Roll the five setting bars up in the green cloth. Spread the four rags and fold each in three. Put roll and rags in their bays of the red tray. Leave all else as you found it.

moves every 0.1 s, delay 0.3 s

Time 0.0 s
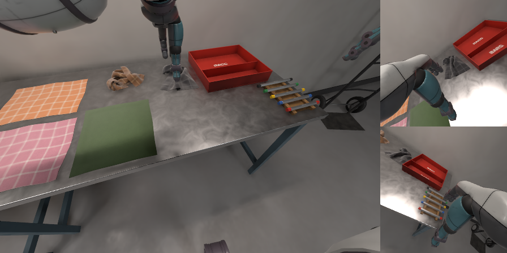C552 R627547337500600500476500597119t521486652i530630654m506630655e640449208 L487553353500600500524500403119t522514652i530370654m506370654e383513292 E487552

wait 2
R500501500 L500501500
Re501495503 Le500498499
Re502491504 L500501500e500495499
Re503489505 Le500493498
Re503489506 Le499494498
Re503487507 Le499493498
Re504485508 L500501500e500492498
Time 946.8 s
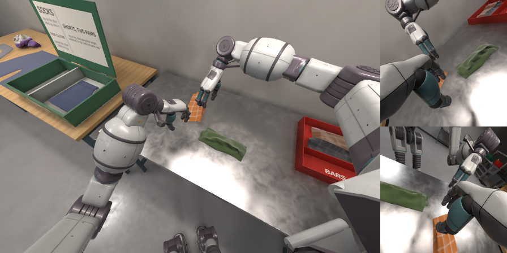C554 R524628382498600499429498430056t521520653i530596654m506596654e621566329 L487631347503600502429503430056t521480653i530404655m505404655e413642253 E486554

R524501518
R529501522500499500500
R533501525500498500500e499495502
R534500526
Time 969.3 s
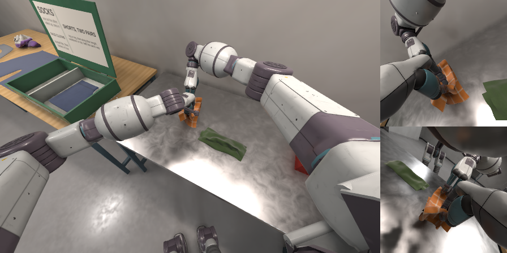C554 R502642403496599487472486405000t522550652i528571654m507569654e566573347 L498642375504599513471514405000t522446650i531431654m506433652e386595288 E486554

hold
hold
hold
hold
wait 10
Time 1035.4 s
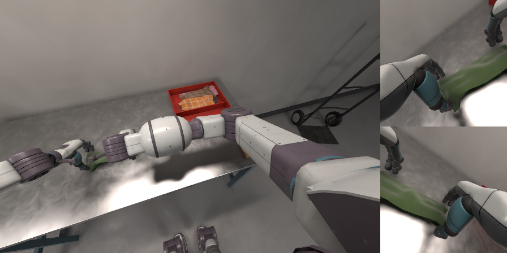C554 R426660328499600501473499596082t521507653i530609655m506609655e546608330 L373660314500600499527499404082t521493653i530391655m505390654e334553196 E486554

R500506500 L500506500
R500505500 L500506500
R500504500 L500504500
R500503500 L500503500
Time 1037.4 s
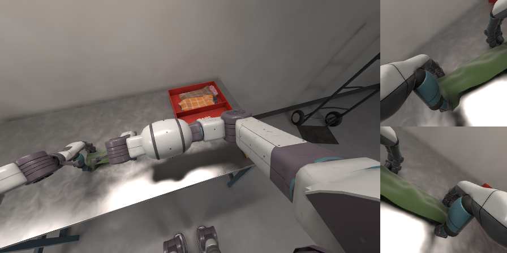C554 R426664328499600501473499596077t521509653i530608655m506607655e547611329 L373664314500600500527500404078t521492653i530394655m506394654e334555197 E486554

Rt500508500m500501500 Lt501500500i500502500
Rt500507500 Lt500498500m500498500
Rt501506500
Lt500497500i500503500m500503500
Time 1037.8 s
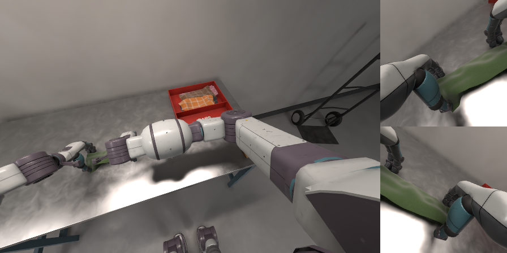C554 R426665328499600501473499596082t521505653i530607655m506607655e547611328 L373664314500600501527501404081t521494653i530392655m506394655e334555197 E486554

L500502500t500494500i500506500m500507500
R500501501 L500503500499500499500t500491500m500503500
Lt501480499i500512499m500506499
L500504500t501478498i500513499m500507499
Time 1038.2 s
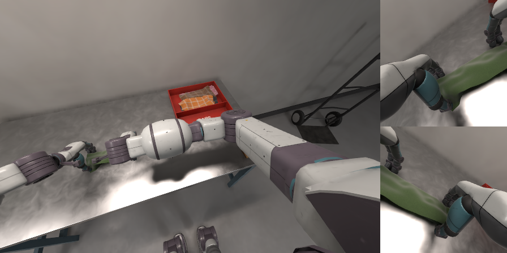C554 R426664328499600501473499596078t521509653i530607655m506607655e547611328 L373664314500600501527501404079t521492653i530393655m506393655e334555197 E486554

L500504500499500500500t501487499i500509500
Li500505500m500507500
R500501501500500499500 Lt500501500m500505500
Lt500502500
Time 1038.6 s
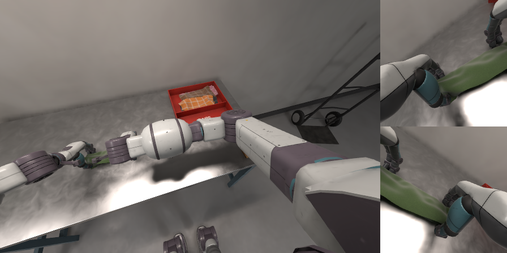C554 R426665328499600501473499596077t522510653i530607655m506608655e547611329 L373664314501600500527500404049t522473652i530407654m506402654e334555198 E486554

Rt499501501 Lt499506501i500498501m500498501
Lt499512501i500492501m500493501
Rt499500501 Lt499513501i500490501m500491501
Rt499499500 Lt500512500i500489500m500492500
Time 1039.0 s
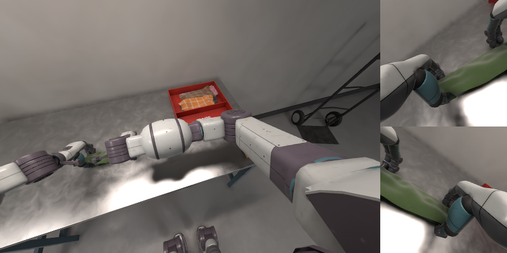C554 R426665328500600501473499596077t522510653i530607655m506607655e546610329 L373664315501600500527500404044t522472652i530408654m506407654e334555198 E486554

Lt500509500i500490500m500493500
L499504500i500491500
Rt499498499 Li500493500m500496500
hold
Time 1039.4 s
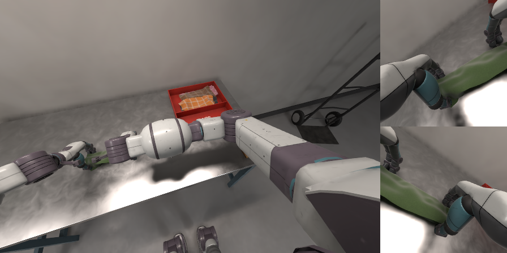C554 R426664328500600501473499596076t522511654i530607655m506607655e546610329 L374664314500600500527500404066t521486653i530401655m506399654e334555198 E486554

Rt499498499 Lm500498501
Lt501499500
Rm500499500 Li500498500m500499501
Lt501498501i501500500m500499501
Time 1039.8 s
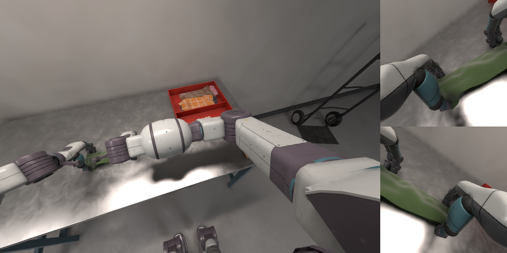C554 R426665328500600501473499596077t521510653i530607655m506608655e546610329 L374664314500600500527500404074t521490653i530395654m506396654e334555197 E486554

Lt500498501i500501500m500499501
Lt500497500i500502500
Rt500500501 Lt500497500i500503500
Lt500497500i500503500m500500501
Lt500498500
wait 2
Lm500500501
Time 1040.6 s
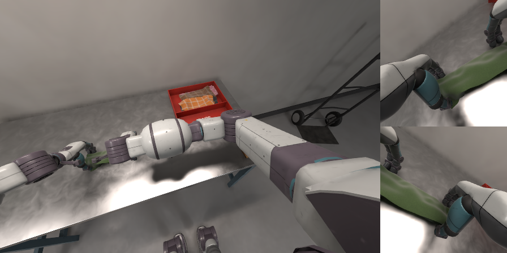C554 R426664328500600501473499596078t521509654i530607655m506607655e546610329 L373664314500600500527500404070t522487653i530397654m506397654e334555198 E486554

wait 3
Rt500500499
hold
hold
Lt499500500m500500501
hold
hold
Rm500501500 Lm499500500
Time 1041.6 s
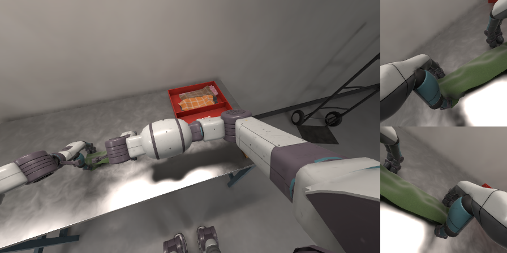C554 R426665328500600501473499596078t521509653i530607655m506607654e546610329 L373664314500600500527500404069t521486653i530397654m506397654e334555198 E486554

hold
hold
Rt501500501
hold
Lt500500499
hold
Lt501501500m500501501
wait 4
Lm501501500
hold
hold
hold
Rt501500499 Lt500499500
hold
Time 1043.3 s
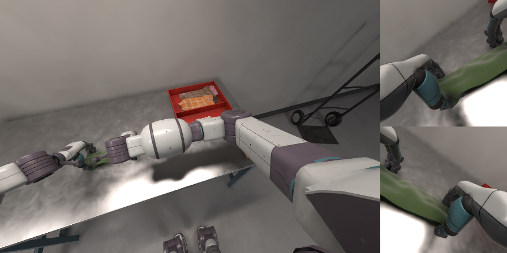C554 R426664328500600500473500596078t521509654i530607655m506607654e546610329 L373664314500600500527500404069t522487653i530397654m506397654e334555198 E486554

Lm500501501
Rm500499500
Rt500500501 Lt499498500i500502500
Lt500498500m500501500
Rt499500501 Lt500492500i500505500m500503500
Lt501486499i500508500m500505499
Rt499499500 Lt501484498i500509499m500506499
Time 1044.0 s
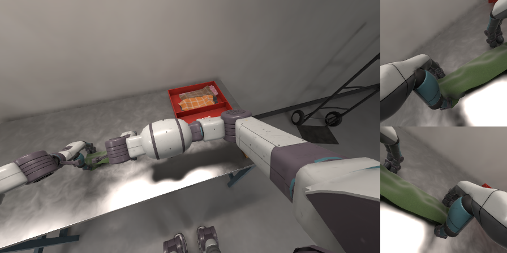C554 R426665328500600501473499596078t522509653i530607655m506607654e546610329 L373664314500600500527500404069t522486653i530397654m506398655e334555198 E486554

Lt500504500i500498500m500501500
Lt499511501
Lt499515501i500494501
Rt499499499 Lt499511501i500494501m499498501
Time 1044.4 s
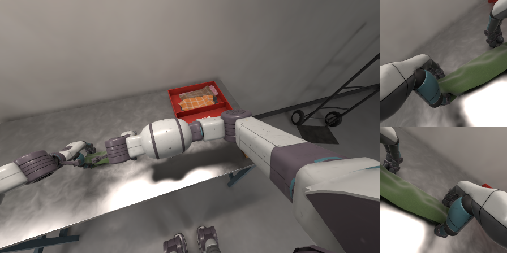C554 R426664328500600501473499596077t522509654i530607655m506607654e546610329 L373664314500600500527500404049t522473652i530404654m506402654e334555198 E486554

Lt500507500
Li500495500
Lt501500500i500495500m500498500
Lt501497500i500501500m500501500
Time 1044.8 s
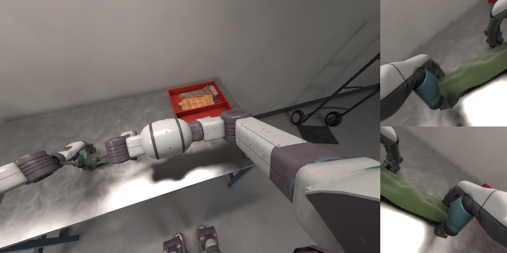C554 R426664328500600501473499596077t521509653i530607655m506607654e546610329 L373664314501600500527500404065t521487653i530402654m506401654e334555198 E486554

Rm500501500 Lt501490500i500507500m500502500
Lt501483499i500511499m500505499
Lt501481498i500514498m500506499
Rt500501501 Lt500487499i500511499m500506500
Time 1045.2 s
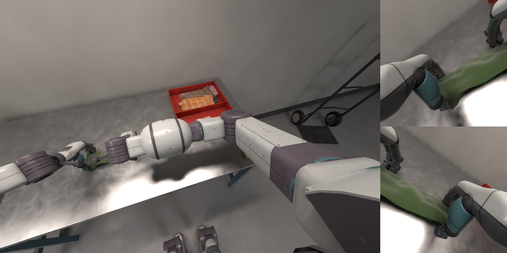C554 R426665328500600501473499596078t521508653i530607655m506607654e546610329 L374664314500600500527500404070t521489653i530399655m506401654e334555197 E486554

Lt500495500m500505500
Lt500500501i500502501
Rt501501500 Li500502500m500503500
Lt500501500i500502500m500503500
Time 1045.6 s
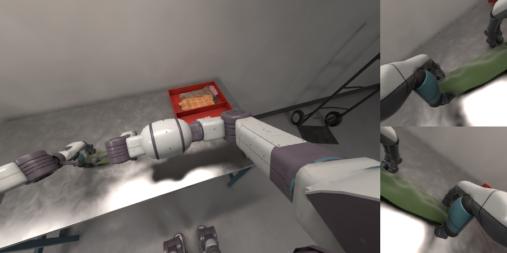C554 R426665328500600501473499596079t521508653i530607655m506607654e546610329 L373664314501600500527499404042t522472652i530411654m506407654e334555198 E486554

hold
Lt500502500
Lm500501501
Lt500502501
hold
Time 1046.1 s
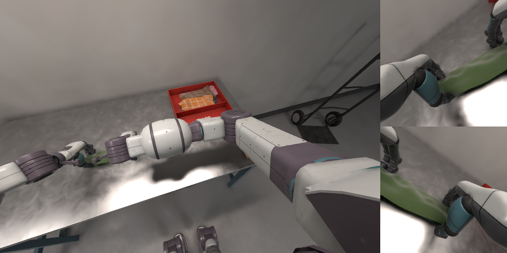C554 R426665328500600501473499596078t521509653i530607655m506607654e546610329 L373664314501600500527500404041t522473653i530412654m506412654e334555198 E486554

Rt501501500
hold
Lm500501500
hold
hold
Rt501502500
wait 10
Rt501500500
hold
hold
hold
hold
hold
hold
Rt500500501
hold
Lt500503500i500499501m500498500
Rt500499500m500499500 Lt500501500
Rt500502499i500496500m500495500 Lt500504500i500495500m500494500
Rt500506499i500493500m500492500 Lt499500500i500497500m500498500
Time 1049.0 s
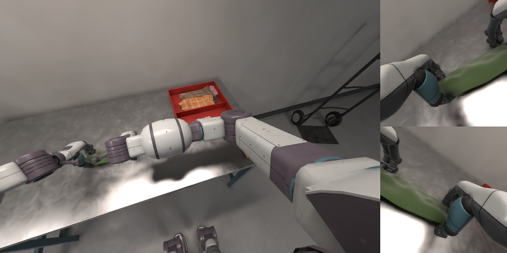C554 R426664328500600501473499596078t522509654i530607655m506607654e546610329 L373664314500600499527499404040t522473653i530412654m506413654e334555198 E486554

Rt500509500i500490500m500490500 Lt500503500i500494500m500496500
Rt500512500i500489500m500489500 Lt500501500i500497500m500499500
Rt500511500i500495500m500495500
Rt500510500i500495500m500495500 Li500498501
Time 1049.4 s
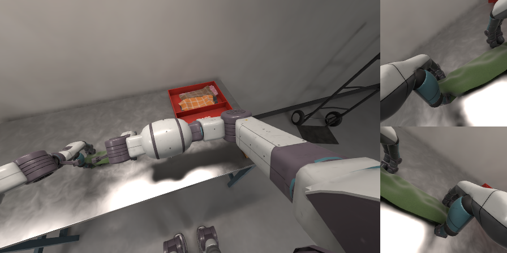C554 R426664328500600501473500596073t522510653i530604655m506603654e546610329 L373664314501600500527499404045t521475653i530410654m506409654e334555198 E486554

Rt500508500i500494500m500495500 Lt500499500i500499500
Rt500503500 Lt501488498i500506499m500503499
Rt500504500i500494500m500495500 Lt502476495i500513497m500508498
Rt500505500i500495500 Lt503468492i500520496m500511498
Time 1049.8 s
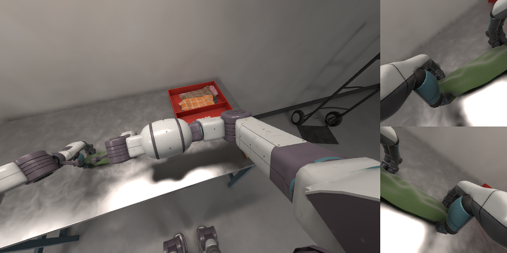C554 R426664328500600501473500596053t521521653i530595655m506594654e546610329 L373664314501600499527499404046t521475653i530409654m506408654e334555198 E486554

Lt503474492i500518496m500510498
Rt500504499i500496499 Lt502485496m500507499
Rt501516497i500489498m500494499 Lt501492498i499510498m500503500
Rt502524494i500483496m500491498 L500502499500500500500t500498500i499507499m500500501
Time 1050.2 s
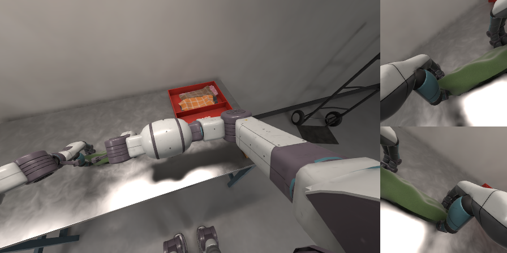C554 R426664328500600500473500596044t521524654i530589655m506588654e546610329 L373664314501600500527499404020t522457650i530418652m506415652e334555198 E486554

Rt503528492i500481495m500490497 Lt500500501i499506500
Rt502519495m500492498 Lt500503501i500504500m500499501
Rt501506499i500494499m500496500 L500503500t500503501i500502500m500499501
Rt500494503i500501501m500499501 Lt501503501
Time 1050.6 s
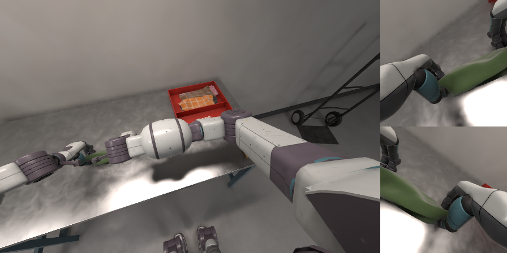C554 R426665328500600501473499596024t522537652i530580654m506583654e546610329 L374664314501600500527500404016t522455650i530418653m506421652e334555198 E486554

Rt499488504i500504502m500502502 L500503499t501503501m500499501
Rt499485505i500506503 Lt501503501i500500501
Rt499490503 Lt500503501
Ri500502501m500500501 Lt500503501i500499500
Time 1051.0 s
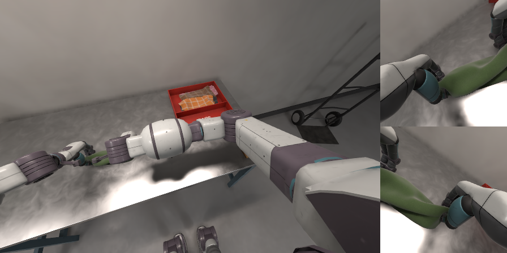C554 R426665328500600501473499596003t522550649i530571652m506576652e546610329 L373664314501600500527500404020t521460651i529419653m506419653e334555197 E486554

Rt500498501i500499500m500499501 Li500499500
hold
hold
Rt500499500i500499500m500499500 Lt500502501
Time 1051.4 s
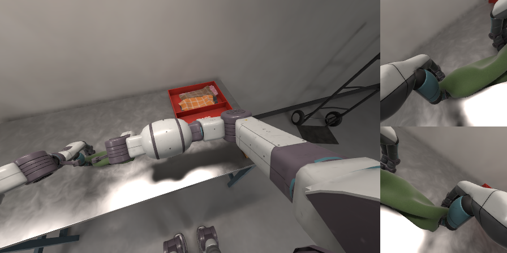C554 R426664328500600501473499596019t521538653i530577655m506577654e546610329 L373664314501600500527500404023t521462652i529419654m506419654e334555197 E486554

Ri500499500
hold
hold
hold
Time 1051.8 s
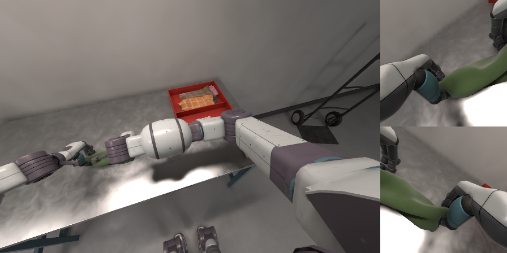C554 R426664328500600501473499596018t521538653i530576655m506576655e546610329 L373664314501600500527500404023t521462652i529419654m506419654e334555198 E486554

hold
hold
hold
hold
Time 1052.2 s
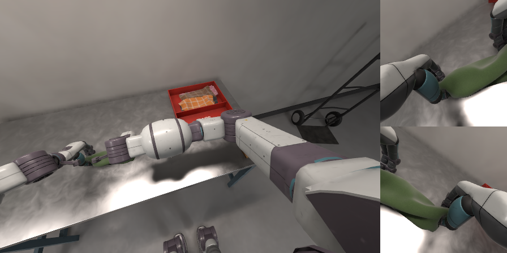C554 R426664328500600501473499596017t521538653i530575655m506576655e546610329 L373664314501600500527499404023t521462653i529419654m506419654e334555198 E486554

hold
hold
hold
hold
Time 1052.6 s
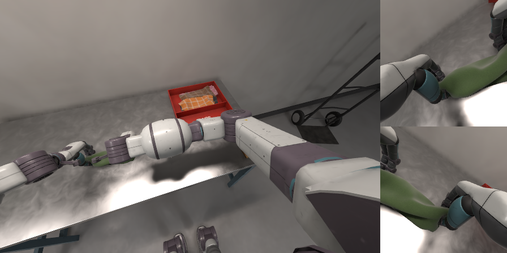C554 R426664328500600501473499596017t521538653i530575655m506576655e546610329 L373664314501600500527499404023t521462653i529419654m506419654e334555198 E486554

hold
hold
hold
hold
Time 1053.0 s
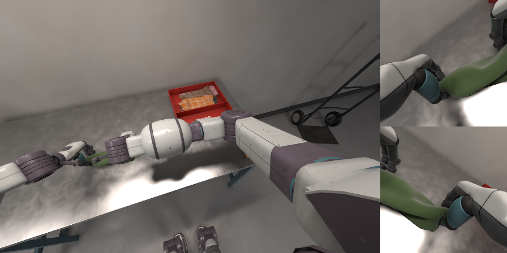C554 R426664328500600501473499596017t521538653i530575655m506576655e546610329 L373664314501600500527499404023t521462653i529419654m506419654e334555198 E486554

hold
hold
hold
hold
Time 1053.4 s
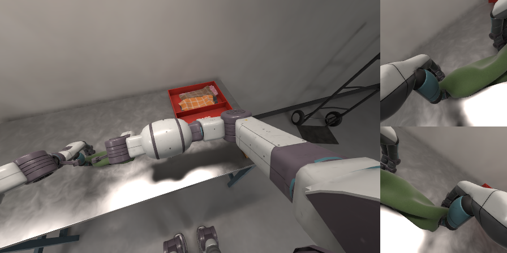C554 R426664328500600501473499596017t521538653i530575655m506576655e546610329 L373664314501600500527499404023t521462653i529419654m506419654e334555198 E486554

hold
hold
hold
hold
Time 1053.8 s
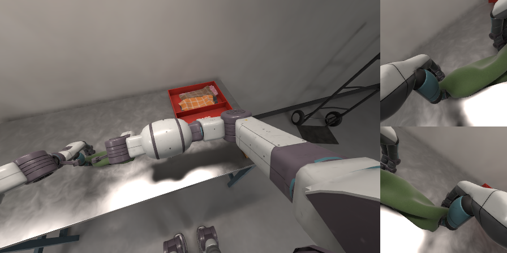C554 R426664328500600501473499596017t521538653i530575655m506576655e546610329 L373664314501600500527499404023t521462653i529419654m506419654e334555198 E486554

hold
hold
hold
hold
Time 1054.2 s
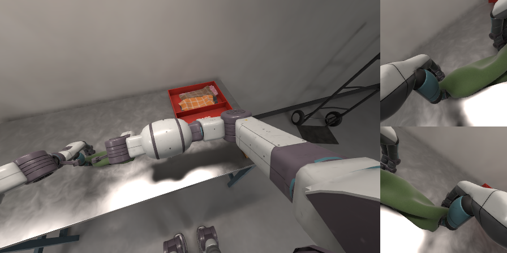C554 R426664328500600501473499596017t521538653i530575655m506576655e546610329 L373664314501600500527499404023t521462653i529419654m506419654e334555198 E486554

hold
hold
hold
hold
